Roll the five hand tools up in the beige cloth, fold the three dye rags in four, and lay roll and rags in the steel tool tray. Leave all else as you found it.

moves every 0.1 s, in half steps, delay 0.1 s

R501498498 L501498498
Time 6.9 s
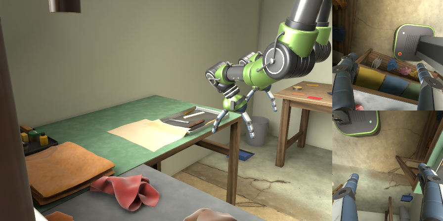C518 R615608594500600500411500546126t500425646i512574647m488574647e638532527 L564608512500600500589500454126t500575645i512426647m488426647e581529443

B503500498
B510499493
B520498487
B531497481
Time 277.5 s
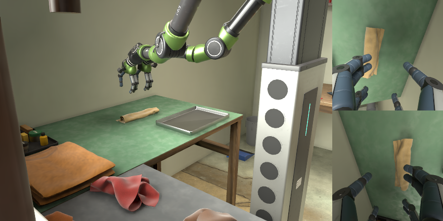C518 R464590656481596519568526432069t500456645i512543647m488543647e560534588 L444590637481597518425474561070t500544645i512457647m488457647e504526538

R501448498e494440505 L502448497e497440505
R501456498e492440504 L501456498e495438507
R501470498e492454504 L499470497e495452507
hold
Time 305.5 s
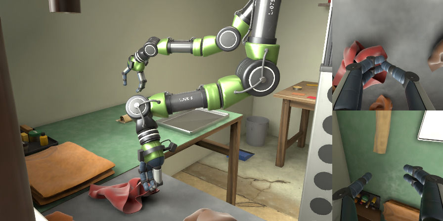C518 R457581602477596513583527451069t500456645i512543647m488543647e567523561 L488620434499600501551502414000t500495641i512485645m488485645e564541449

R580500482503512502500 L482430529518500520500
R586502481503512502500 L481422531521500522500
R588502481504512501500 L480418532523500523500
R588504481504512501500 L479418534523500523500
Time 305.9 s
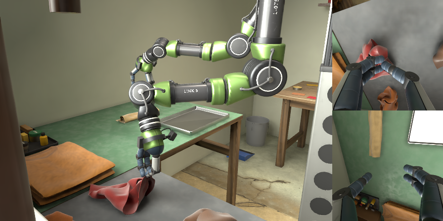C518 R468582599477596516580528447069t500456645i512543647m488543647e578530557 L485610438489599511550515415000t500495641i512485645m488485645e568541449

R590504479504512501500 L479420537523500523500
R590504479503512502500 L481422538523500523500
R591504477501512503500 L488426543523498523500
R591506477498514503500 L493428546521498522500
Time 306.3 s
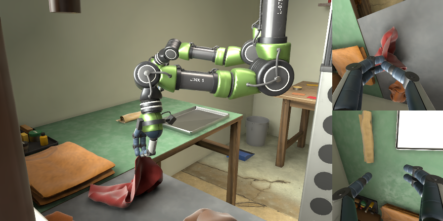C518 R482582596477595520576530442069t500456645i512543647m488543647e592536553 L481597445476594523547532418000t500495641i512485645m488485645e573540449

R592508476494514505500 L500432553521498519500
R589510476491516506500 L504436558519498518500
R590510475490516508500 L506438562519498515500t500492496
R590510475489516509500 L509440562519498515500
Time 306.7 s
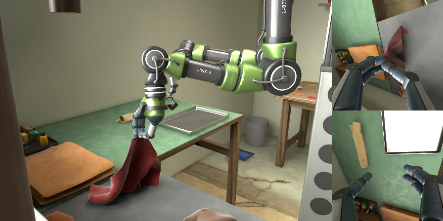C518 R497584592476595519570531436069t500456645i512543647m488543647e607540549 L480585453465588533544547423000t500495641i512485645m488485645e577540449

R589512474489514509500 L510442563519498515500
R589512474489514509500 L512442564519498515500m500509497
R589512474489516509500 L513444565519498515500i500510497
R587512472489516509500 L515448566519498515500
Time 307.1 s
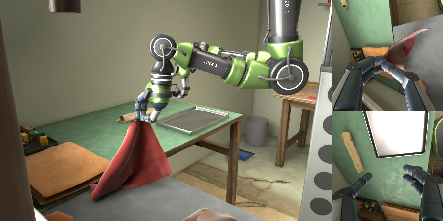C518 R511586588472595516563530428069t500456645i512543647m488543647e622541545 L481576464457580541540558429000t500495641i512485645m488485645e582539448

R584514470487516508500 L521456565517496514500
R578516468485516507500 L527466567515496510500t500491495
R572520469484516509500 L536478568513496506500m500509497
R566522468483518508500 L542490570509496501500
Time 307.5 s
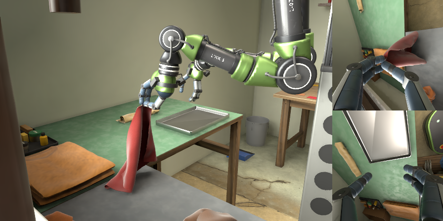C518 R525588583469594512554528421069t500456645i512543647m488543647e636539541 L484568475450573547537567436000t500495641i512485646m488485645e587538445

R561524464481518506500 L549500570507496497500
R558524465481518506500 L553504571505496496500
R557526464481518506500 L557508573505496496500
R557526464481518506500 L558510571505496496500
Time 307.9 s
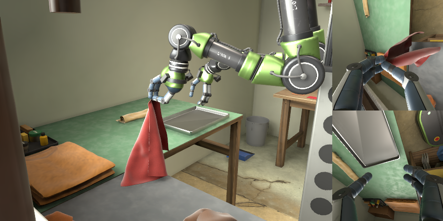C518 R535592577465594505545521413069t500456645i512543647m488543647e646537539 L491567487449571549539570439000t500495641i512485646m488485645e590537439

R557528464481518506500 L558510571505496496500
R555526465481518506500 L556510570505496496500
R553526466481516506500 L554510569505496496500
R550524466483516508500 L552510565503496495500
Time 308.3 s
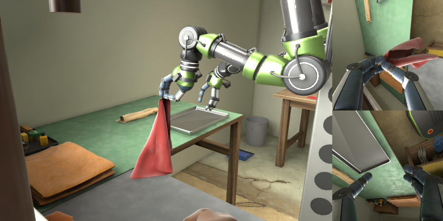C518 R544596571462592499534513407069t500456645i512543647m488543647e655534538 L500568499449571549542570442000t500495641i512485646m488485645e589536432

R541520472487512505500 L541508553
R530514482491510503500 L530504538502498497500
L517502521
R508504496497502501500
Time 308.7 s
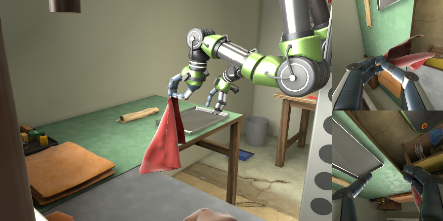C518 R551600566458591495527506404069t500456645i512543647m488543647e662531539 L508570508449571548544570444000t500495641i512485646m488485645e585537429

hold
R501500498
hold
hold
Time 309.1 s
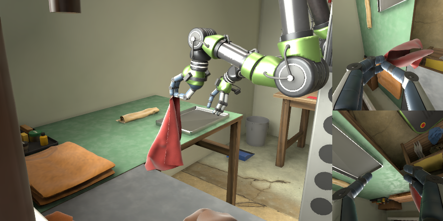C518 R552600566458591494526505404069t500456645i512543647m488543647e663530538 L509570509449571549545570445000t500495641i512485646m488485645e584537428

hold
hold
hold
hold
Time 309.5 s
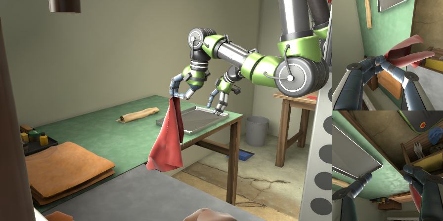C518 R552600566458591494526505404069t500456645i512543647m488543647e663530538 L509570509449571549545570445000t500495641i512485646m488485645e584537428

hold
L500500500
hold
hold
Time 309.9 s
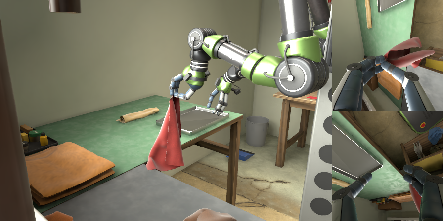C518 R552600566458591494526505404069t500456645i512543647m488543647e663530538 L509570509449571549545570445000t500495641i512485646m488485645e584537428

L500500500
hold
hold
hold
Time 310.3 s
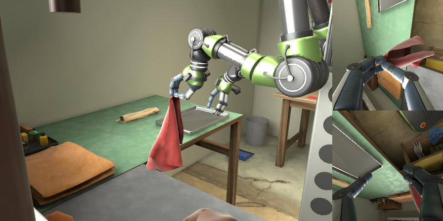C518 R552600566458591494526505404069t500456645i512543647m488543647e663530538 L508570510449571549545570445000t500495641i512485646m488485645e584537429

hold
hold
hold
hold
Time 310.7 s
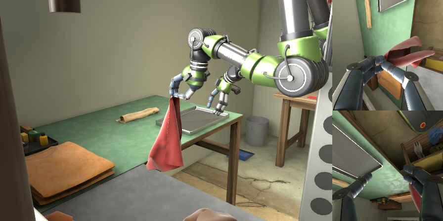C518 R552600566458591494526505404069t500456645i512543647m488543647e663530538 L508570510449571549545570445000t500495641i512485646m488485645e584537429

hold
hold
hold
hold
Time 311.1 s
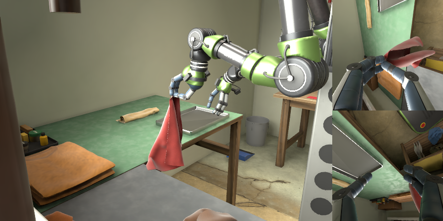C518 R552600566458591494526505404069t500456645i512543647m488543647e663530538 L508570510449571549545570445000t500495641i512485646m488485645e584537429

hold
hold
hold
hold
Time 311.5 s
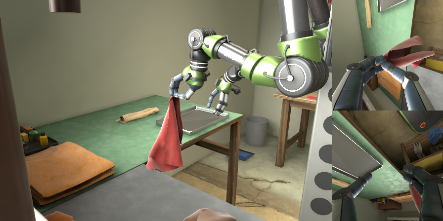C518 R552600566458591494526505404069t500456645i512543647m488543647e663530538 L508570510449571549545570445000t500495641i512485646m488485645e584537429

hold
hold
hold
hold
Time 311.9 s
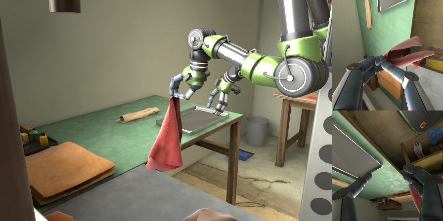C518 R552600566458591494526505404069t500456645i512543647m488543647e663530538 L508570510449571549545570445000t500495641i512485646m488485645e584537429

hold
hold
hold
hold
